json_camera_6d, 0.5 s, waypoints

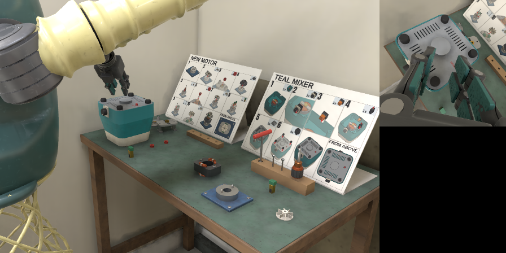R -245 -139 1366, 11 47 88, 98 7 -16, 34. Camera 1383, 0 -94 -35
{"arm": {"position": [-0.245, -0.139, 1.366], "rotation": [0.136, -0.882, 0.451, 0.984, 0.069, -0.163], "gripper": 0.034}}

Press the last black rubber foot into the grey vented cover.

{"arm": {"position": [-0.245, -0.218, 1.337], "rotation": [0.137, -0.882, 0.451, 0.984, 0.069, -0.163], "gripper": 0.072}}
